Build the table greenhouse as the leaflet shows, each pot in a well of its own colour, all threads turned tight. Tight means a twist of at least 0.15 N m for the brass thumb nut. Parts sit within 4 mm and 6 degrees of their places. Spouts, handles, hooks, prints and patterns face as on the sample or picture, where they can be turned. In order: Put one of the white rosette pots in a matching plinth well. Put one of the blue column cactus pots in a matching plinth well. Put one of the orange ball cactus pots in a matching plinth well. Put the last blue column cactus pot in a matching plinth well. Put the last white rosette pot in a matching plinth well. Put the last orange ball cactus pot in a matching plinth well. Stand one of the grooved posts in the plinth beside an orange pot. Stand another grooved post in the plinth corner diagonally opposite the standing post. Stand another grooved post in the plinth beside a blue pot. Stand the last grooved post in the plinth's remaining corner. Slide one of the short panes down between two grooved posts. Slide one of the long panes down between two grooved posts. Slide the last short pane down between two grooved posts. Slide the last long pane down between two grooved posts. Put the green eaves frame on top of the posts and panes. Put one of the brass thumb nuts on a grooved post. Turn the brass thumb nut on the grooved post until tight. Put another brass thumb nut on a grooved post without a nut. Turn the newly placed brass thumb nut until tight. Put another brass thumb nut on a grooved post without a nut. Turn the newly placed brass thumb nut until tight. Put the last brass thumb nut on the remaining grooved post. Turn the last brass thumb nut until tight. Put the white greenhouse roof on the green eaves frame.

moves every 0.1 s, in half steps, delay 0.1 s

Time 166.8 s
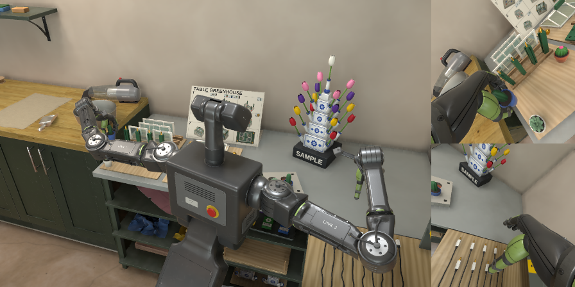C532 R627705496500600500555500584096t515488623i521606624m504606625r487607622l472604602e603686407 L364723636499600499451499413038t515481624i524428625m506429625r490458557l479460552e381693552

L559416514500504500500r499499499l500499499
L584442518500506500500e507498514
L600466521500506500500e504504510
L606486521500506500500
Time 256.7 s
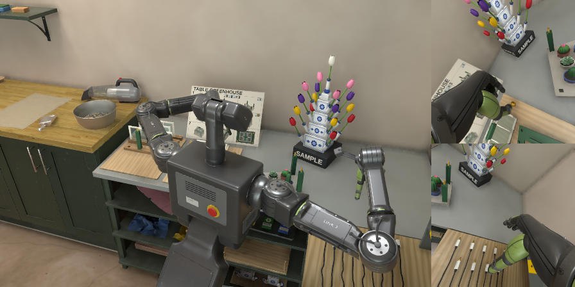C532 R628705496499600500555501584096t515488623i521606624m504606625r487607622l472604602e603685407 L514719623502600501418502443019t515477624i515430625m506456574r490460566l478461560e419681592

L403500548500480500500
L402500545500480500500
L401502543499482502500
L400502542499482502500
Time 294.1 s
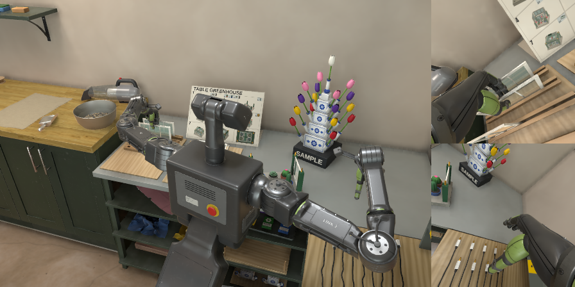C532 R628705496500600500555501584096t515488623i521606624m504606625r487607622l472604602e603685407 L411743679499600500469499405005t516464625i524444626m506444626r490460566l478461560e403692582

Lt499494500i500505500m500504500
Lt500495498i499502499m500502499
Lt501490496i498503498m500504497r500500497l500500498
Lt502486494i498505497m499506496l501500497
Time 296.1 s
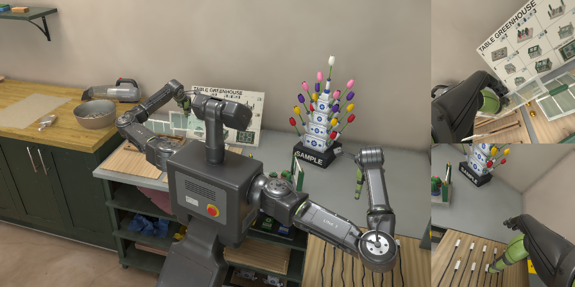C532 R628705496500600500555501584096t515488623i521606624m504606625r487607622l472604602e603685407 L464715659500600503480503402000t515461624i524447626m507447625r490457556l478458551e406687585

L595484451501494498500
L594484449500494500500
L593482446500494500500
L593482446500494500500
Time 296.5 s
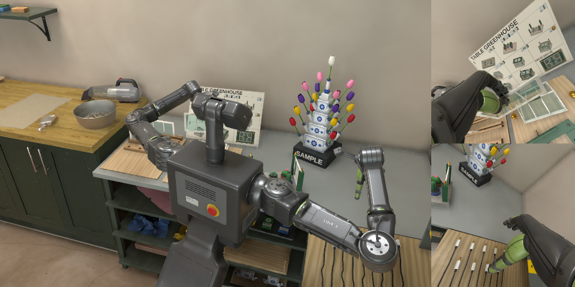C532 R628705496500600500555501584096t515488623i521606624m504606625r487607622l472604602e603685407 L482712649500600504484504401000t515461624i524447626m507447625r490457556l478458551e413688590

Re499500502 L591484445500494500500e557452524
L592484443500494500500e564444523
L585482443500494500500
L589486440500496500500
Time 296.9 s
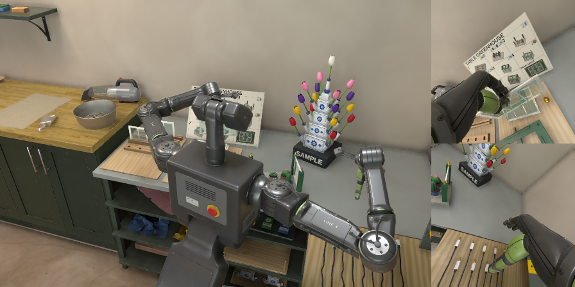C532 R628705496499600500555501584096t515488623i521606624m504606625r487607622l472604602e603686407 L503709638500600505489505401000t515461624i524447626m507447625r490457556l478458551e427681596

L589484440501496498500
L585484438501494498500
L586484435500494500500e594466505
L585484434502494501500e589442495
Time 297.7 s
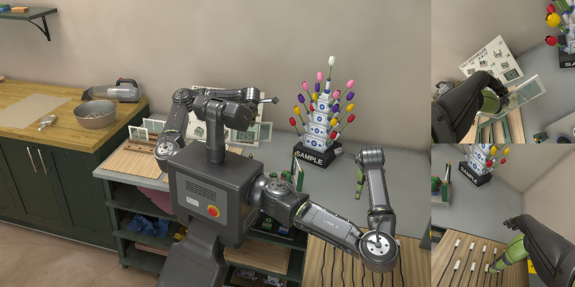C532 R628705496499600500555501584096t515488623i521606624m504606625r487607622l472604602e603685407 L543703608499600506498506400000t515461624i524447626m507447625r490457556l478458551e470660594

L575490432e587446450
L567496435500496500500e581468454
L553502447501496498500
L535514463501496498500
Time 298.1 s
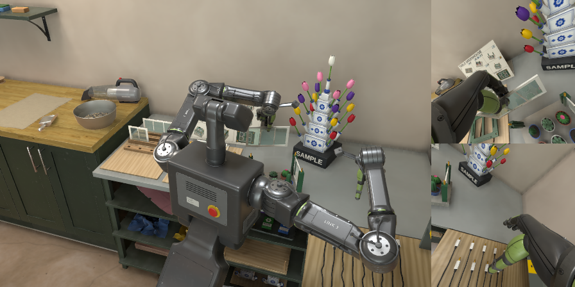C532 R628705496499600500555501584096t515488623i521606624m504606625r487607622l472604602e603685407 L559701594499600507502507400000t515461624i524447626m507447625r490457556l478458551e487652585

L519514480
L505506493500500500500
L498500499
hold
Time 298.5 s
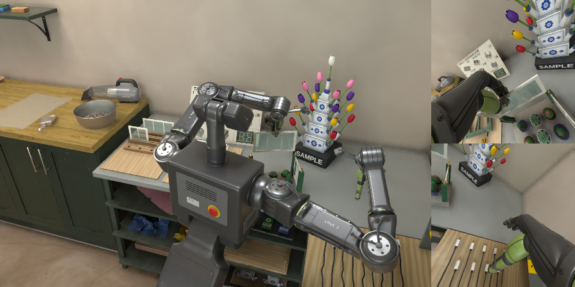C532 R628705496499600500555501584096t515488623i521606624m504606625r487607622l472604602e603685407 L563704591499600508504508400000t515461624i524447626m507447625r490457556l478458551e490654583

hold
hold
L496498498
L494498499
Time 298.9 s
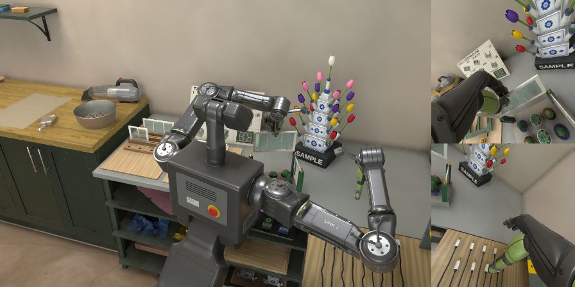C532 R628705496499600500555501584096t515488623i521606624m504606625r487607622l472604602e603685407 L563704591499600508504508400000t515461624i524447626m507447625r490457556l478458551e490654583

hold
Lt502488496i498507497
hold
hold
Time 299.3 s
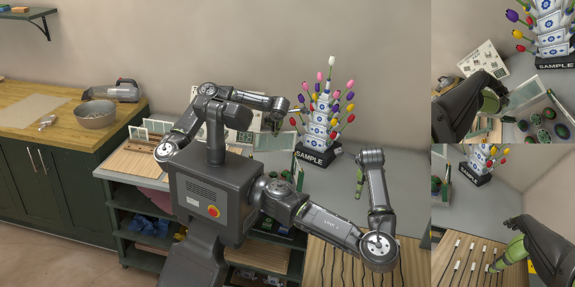C532 R628705496499600500555501584096t515488623i521606624m504606625r487607622l472604602e603685407 L563704591499600507503507400000t515461624i524447626m507447625r490457556l478458551e490654584

L497506501503500499500
L497514501
L497518501501502498500
L497518501501502498500
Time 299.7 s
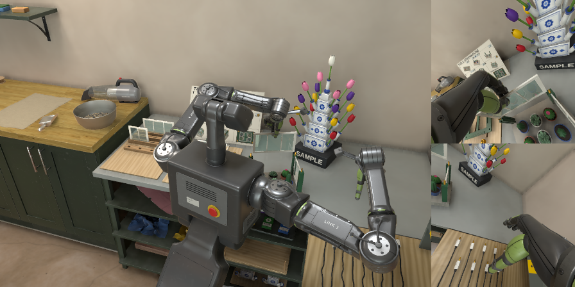C532 R628705496499600500555501584096t515488623i521606624m504606625r487607622l472604602e603685407 L563706591500600509503509400000t516461624i524447626m507447625r490457556l478458551e490655584

L496518500
L496516500
L497516501
L498516499
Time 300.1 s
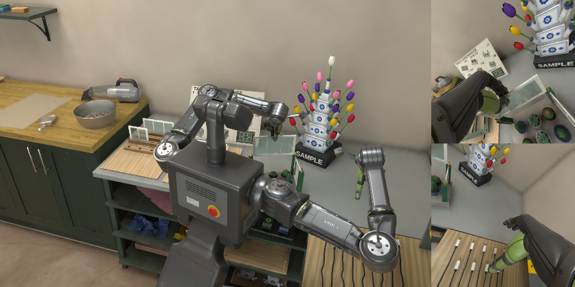C532 R628705496499600500555501584096t515488623i521606624m504606625r487607622l472604602e603685407 L563710591500600509503509400000t516461624i524447626m507447625r490457556l478458551e490657585

hold
L496502498
hold
hold
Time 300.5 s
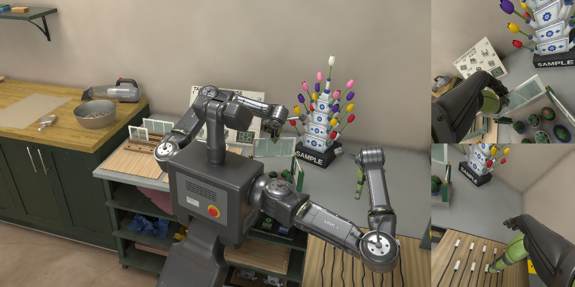C532 R628705496499600500555501584096t515488623i521606624m504606625r487607622l472604602e603685407 L563713591500600509503509400000t516461624i524447626m507447625r490457556l478458551e490658586

L497512501
L497530501e506510501
L498544499e510518502
L498548499499500502500e512522503
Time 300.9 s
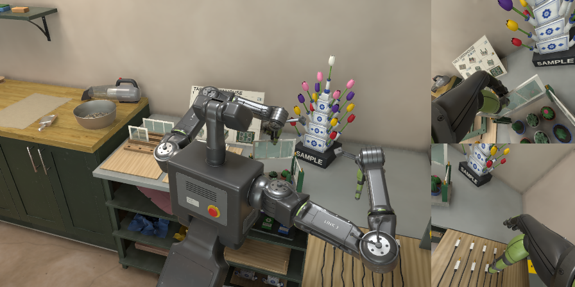C532 R628705496499600500555501584096t515488623i521606624m504606625r487607622l472604602e603685407 L563717591500600509503509400000t516461624i524447626m507447625r490457556l478458551e491660586

L498550499e512524503
L496552500
L496552498
L496548498
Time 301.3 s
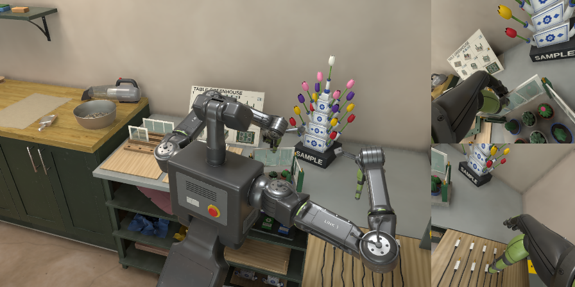C532 R628705496499600500555501584096t515488623i521606624m504606625r487607622l472604602e603685407 L563729591499600508503508400000t516461624i524447626m507447625r490457556l478458551e493666587

L498540499
L497530501
L497516501
hold
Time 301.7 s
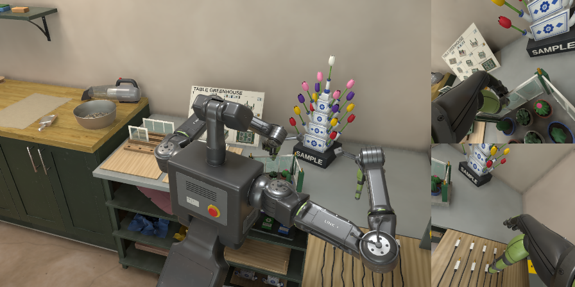C532 R628705496499600500555501584096t515488623i521606624m504606625r487607622l472604602e603685407 L563737591499600508502508400000t516461624i524447625m507447625r490457556l478458551e494670588

hold
Lt502491497i499505498m499505497
Lt501497499i500502499m500502499
Lt500501500i500499500m500499500
Lt500503500i500497500m500497500
Lt500505500i500495500m500495500
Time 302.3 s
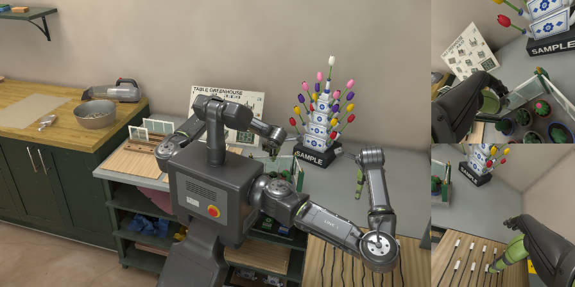C532 R628705496499600500555501584096t515488623i521606624m504606625r487607622l472604602e603685407 L563738591499600508502508400003t516463624i524445626m506445625r490457556l478458551e494670588

Lt500508500i500491500m500491500r500502504l500501504
Lt500505500m500493500l500501503
Li500496500r500502507l501502505
Lr500501504l500500503
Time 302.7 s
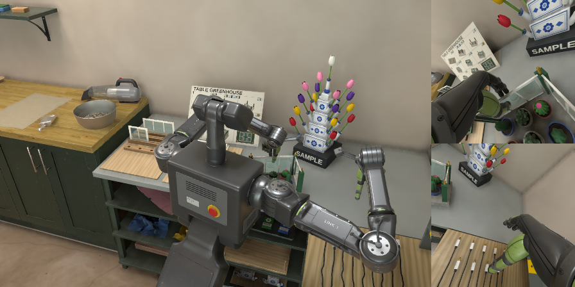C532 R628705496499600500555501584096t515488623i521606624m504606625r487607622l472604602e603685407 L563737591499600508502508400018t515470624i524437626m506437625r490459560l478460554e494670588

Lr500500504l500499503
L496496498r500500502l500500502
L496484498r500500502
L498466499r500500502
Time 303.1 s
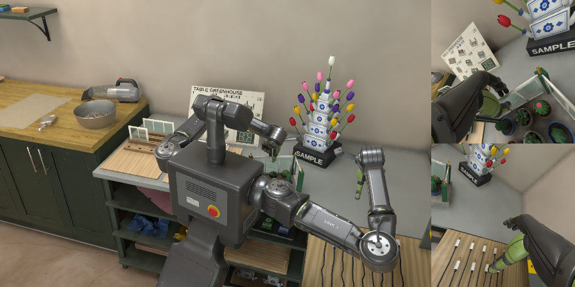C532 R628705496499600500555501584096t515488623i521606624m504606625r487607622l472604602e603685407 L563737591499600508502508400018t516470624i524437625m506437625r490459564l478460558e494670588

L498450499l501500501e497468492
L496440498r500501501
L496446498
L496458498l500501501
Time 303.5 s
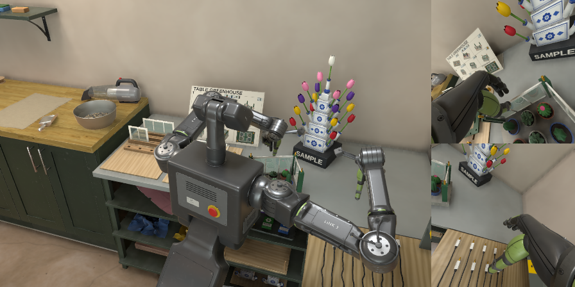C532 R628705496499600500555501584096t515488623i521606624m504606625r487607622l472604602e603685407 L563725591499600508502508400018t516470624i524437625m506437625r490460566l479460559e492663587

L497476501
hold
hold
hold
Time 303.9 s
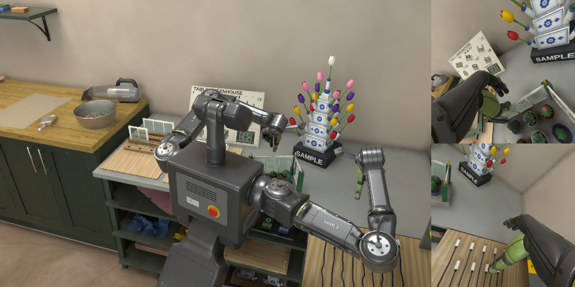C532 R628705496499600500555501584096t515488623i521606624m504606625r487607622l472604602e603685407 L563723591499600508502508400018t516470624i524437625m506437625r490460566l478461559e492662587

B498501497
B491506487
B482512472
B473519458
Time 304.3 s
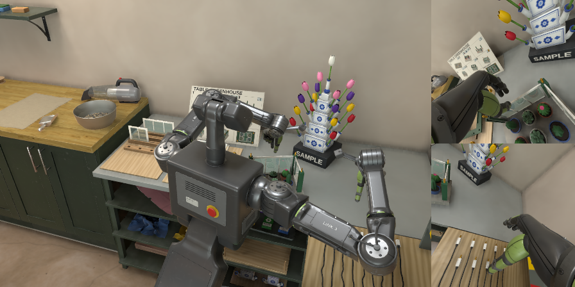C532 R625706490499600499558501581096t515488623i521606624m504606625r487607622l472604602e596685401 L564723587499600508498508400018t516470624i524437625m506437625r490460566l478461559e492662585

B465524446
B458529437
B456532431
B454534428
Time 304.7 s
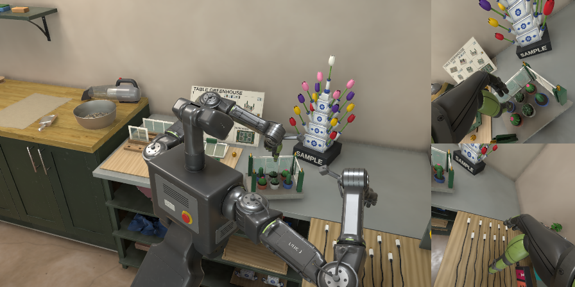C532 R603705458500600500572500570096t515488623i521606624m504606625r487607622l472604602e560685377 L560722565501600508481509402018t516470624i524437625m506437625r490460566l478461559e491662577

B454534426
B456532431
B459530436
B465525445
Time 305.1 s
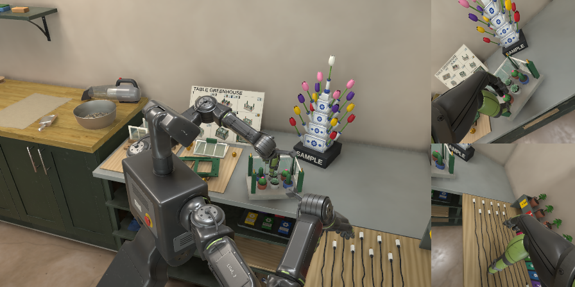C532 R573705428500600500585500553096t515488623i521606624m504606625r487607622l472604602e514685358 L554722542503600508460508409018t516470624i524437625m506437625r490460566l478461559e488662568

B472519457
B481513470
B491507485
hold
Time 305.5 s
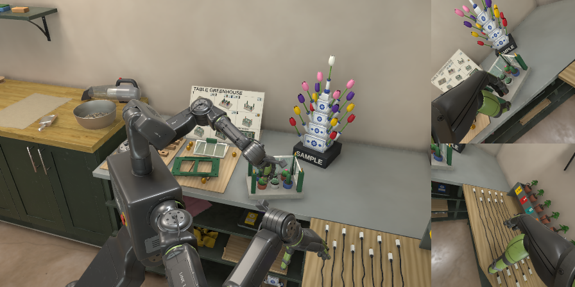C532 R557705416500600500590500544096t515488623i521606624m504606625r487607622l472604602e491685353 L549722531504600508452509413018t516470624i524437625m506437625r490460566l478461559e486662563

hold
hold
hold
hold
